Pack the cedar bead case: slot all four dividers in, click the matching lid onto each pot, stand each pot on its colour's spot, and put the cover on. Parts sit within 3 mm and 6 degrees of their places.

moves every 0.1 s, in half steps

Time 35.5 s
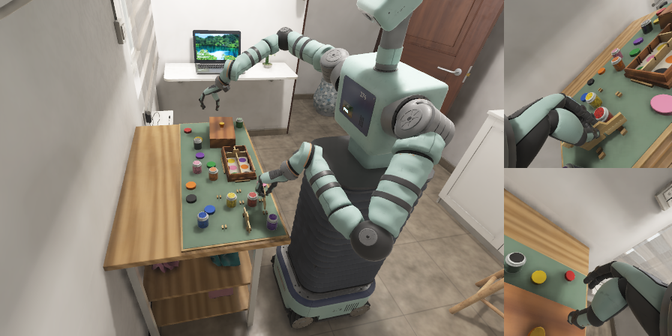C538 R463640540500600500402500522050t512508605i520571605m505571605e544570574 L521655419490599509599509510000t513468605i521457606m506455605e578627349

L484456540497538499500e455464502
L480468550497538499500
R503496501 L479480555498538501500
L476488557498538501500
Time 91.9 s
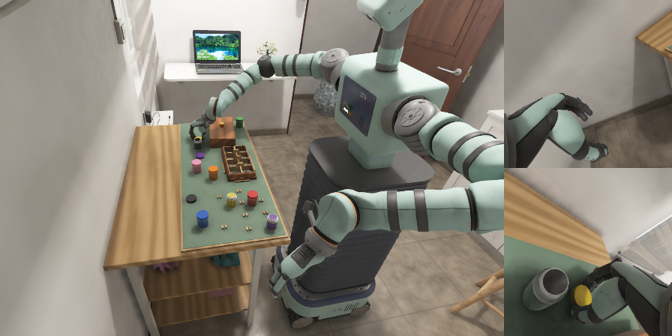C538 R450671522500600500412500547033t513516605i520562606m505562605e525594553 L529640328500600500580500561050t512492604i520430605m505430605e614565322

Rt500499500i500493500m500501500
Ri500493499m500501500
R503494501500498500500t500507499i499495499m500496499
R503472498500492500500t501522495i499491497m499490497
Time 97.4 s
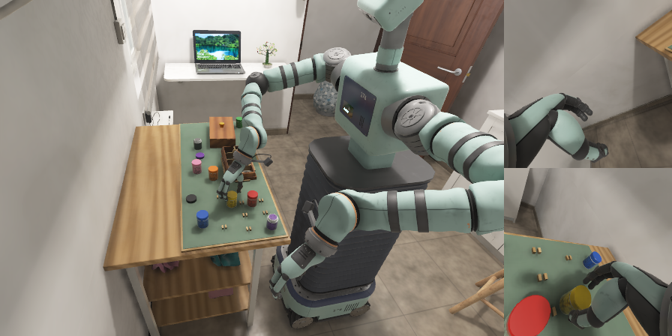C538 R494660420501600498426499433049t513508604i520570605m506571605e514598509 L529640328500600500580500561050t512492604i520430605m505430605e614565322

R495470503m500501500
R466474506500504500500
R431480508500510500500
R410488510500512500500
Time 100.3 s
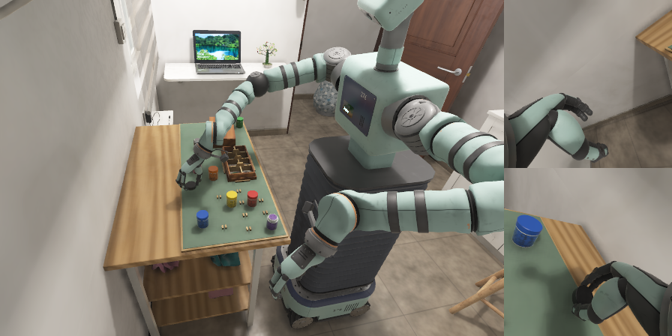C538 R458661433499600500414499449028t513519604i521559605m505561605e513595508 L529640328500600501580500560050t512492604i520430605m505430605e614565322

R491472598
R493480599501506497500
R494486601501506497500
R492492602499506498500
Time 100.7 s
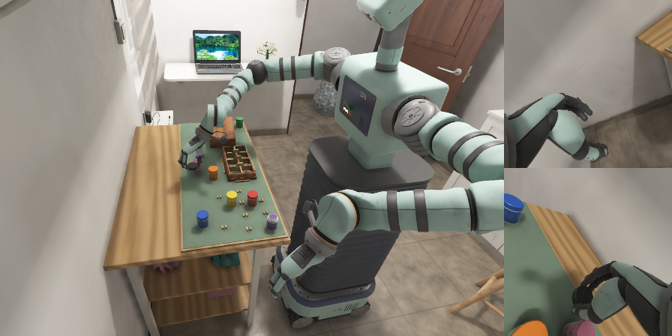C538 R457657454500600500412500452028t513519604i521559605m506561605e514591527 L529640328500600501580500560050t512492604i520430605m505430605e614565322

R492494602500506500500e515484572
R492496602500506500500e518482565
R493496599500506500500
R493498599502506499500t503527490i497486496m499486495
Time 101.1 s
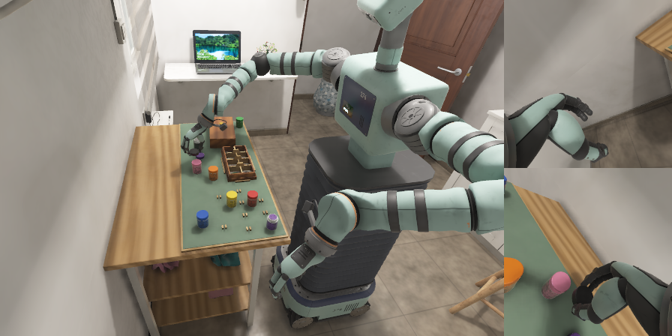C538 R455656476499600500410499457028t513519604i521559605m506561605e518588543 L529640328500600500580500560050t512492604i520430605m505430605e614565322

R493500599501506497500t502521494i498489498m499489497
R493498599
R493498597500504500500i498488497
R494502584500506500500
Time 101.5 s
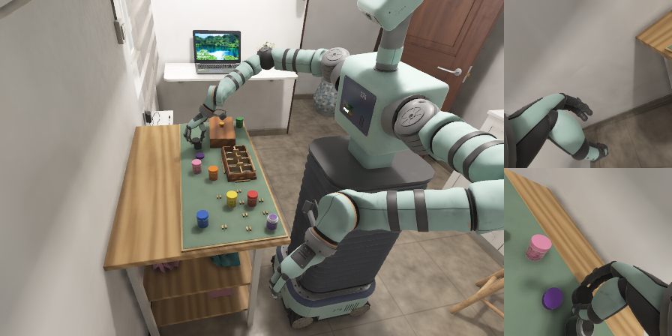C538 R453656498500600500408500460029t513519604i520560606m504561605e524585555 L529640328500600500580500560050t512492604i520430605m505430605e614565322

R495506564
R499504534500502500500
R502500511
Rm501489497
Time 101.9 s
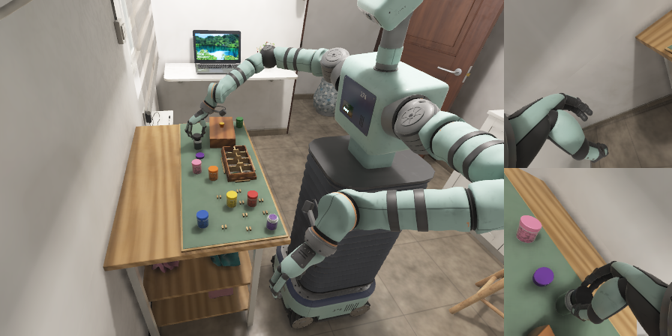C538 R452658507500600499408500462029t513518604i520559605m504561605e527585558 L529640328500600500580500561050t512492604i520430605m505430605e614565322

hold
hold
hold
R502506499494500499500
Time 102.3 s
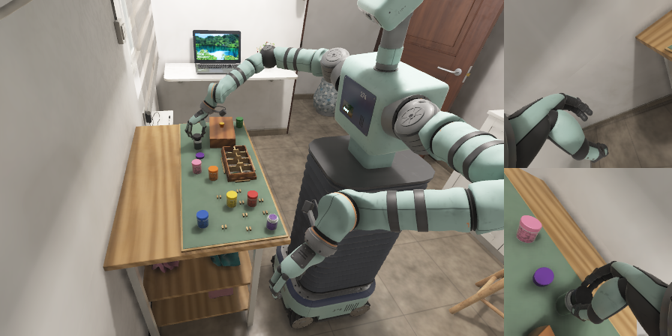C538 R452658506500600500408500462029t513518604i520559605m506561605e527585558 L529640328500600500580500560050t512492604i520430605m505430605e614565322

R503512498490500500500
R503512501493500500500
R503512501496500501500
R503510501
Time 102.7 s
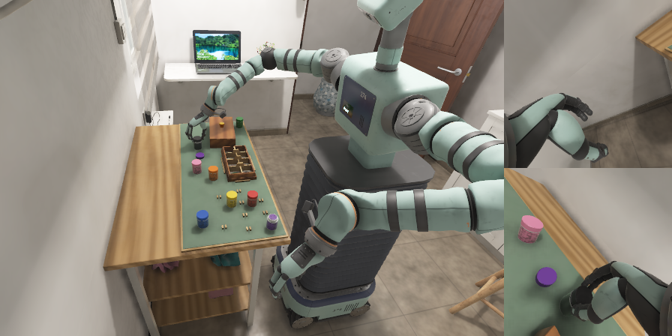C538 R452661506500600494408498462029t513518604i520559605m506561605e527587558 L529640328500600500580500561050t512492604i520430605m505430605e614565322

R503508501
R503510501t501524493
R501516502t502527491i498486496m499487495
Rt502530489i498485495m499485494
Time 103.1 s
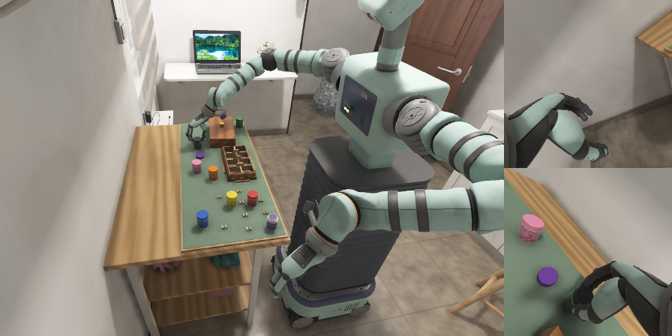C538 R452662506500600494408497462029t513518604i520559605m505560605e527588558 L529640328499600500580500561050t512492604i520430605m505430605e614565322

Rt503531488
hold
hold
R502508503t501524493i499489498m500489497
R502504503t500509498i500496499m500496499
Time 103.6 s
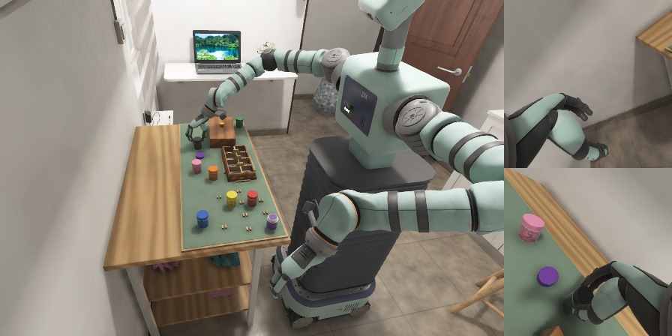C538 R452662506500600494408497462029t513518604i520558605m505560604e527589558 L529640328499600500580500561050t512492604i520430605m505430605e613565322

R501502502t500499500i500501500m500501500
R501500502t500499500m500501500e495494496
R502496503t500499500i499502500m500502500
R502492503t500499500i500502500m500502500
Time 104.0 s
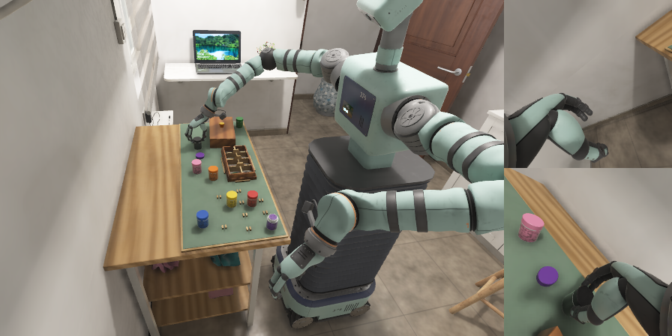C538 R452662506500600494408498462034t513515604i519561605m505562605e527587558 L529640328500600500580500560050t512492604i520430605m505430605e614565322

R503490501t500495500i500506500m500506500
R503488501t500492500i500509500m500509500
R503478501m500506500
R504470495t499497500
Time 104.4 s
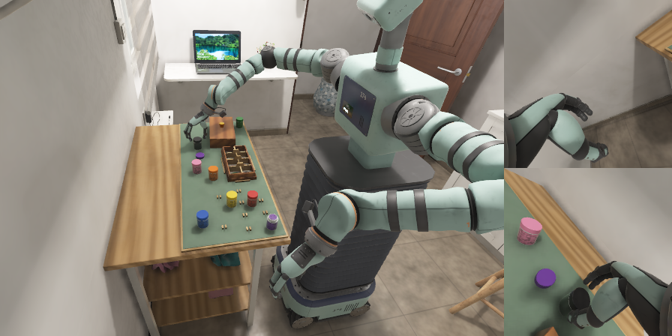C538 R452659506500600494408498462048t513508604i520569605m505570605e527586559 L529640328500600500580500560050t512492604i520430605m505430605e614565322

R511478473503500501500
R517492447504500499500
R520508433504500499500
R521522435506500501500m501501500
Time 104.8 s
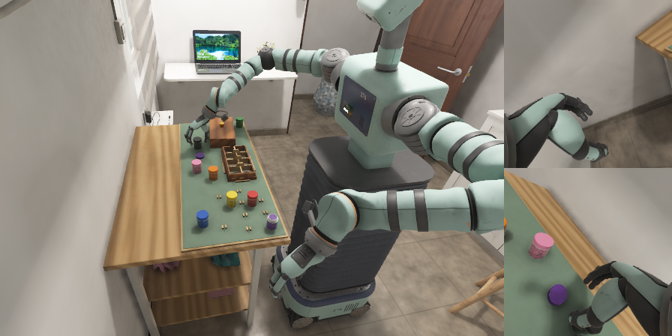C538 R455659494500600497408499462049t512508604i519570605m505570605e525586555 L529640328500600500580500561050t512492604i520430605m505430605e614565322

R516534455506500501500
R510538479506500501500
R505522494
R503506501
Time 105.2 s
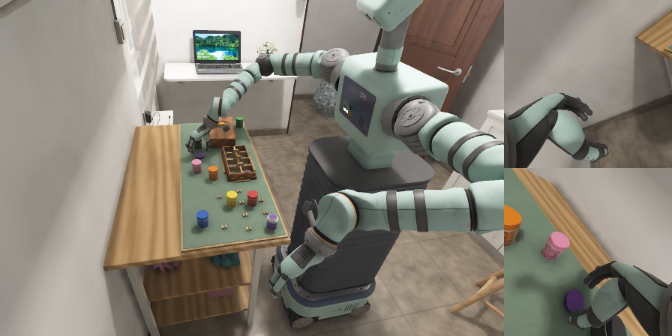C538 R457665490500600500408500462049t512508604i519570605m506571605e523592551 L529640328500600500580500560050t512492604i520430605m505430605e614565322

hold
hold
R501510502t500503500i501497500m500498500
R501524502t500506500i501495500m500496500
